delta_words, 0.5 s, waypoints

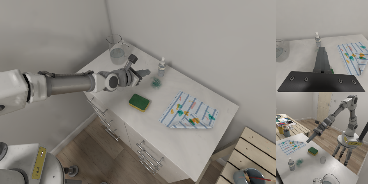R 26 533 448, 58 54 60, 66 12 -74, 0. Camera 724, -3 84 54, 100 3 0

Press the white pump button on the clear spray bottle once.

R right 46 down 16 away 99 tipnear 7 cw 2 tipright 1
